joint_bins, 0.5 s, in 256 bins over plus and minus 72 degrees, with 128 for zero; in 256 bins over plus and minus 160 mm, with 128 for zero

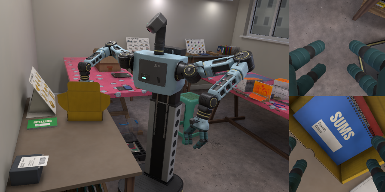R joints 74 126 -93 133 86 -72 2, 227 -461 139, 0 1 -100, 100 9 0, 97, tips 19 -60 131, 19 53 132, -19 52 133, -19 -52 133. L joints 32 119 -58 136 -93 39 -76, 340 392 151, 32 -8 -95, -24 -97 0, 30, tips 19 23 131, 19 -23 131, -19 -23 131, -19 23 131. Torso joints 693. Base. Camera 1297 702 729, -80 -50 -34, -55 83 6

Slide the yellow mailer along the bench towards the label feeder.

129 129 123 112 134 128 76 241 128 120 127 128 147 125 128 148 125 128 109 125 128 128 128 128 127 128 128 69 128 128 128 128 128 128 128 128 128 128 128 128 129 128 128 128
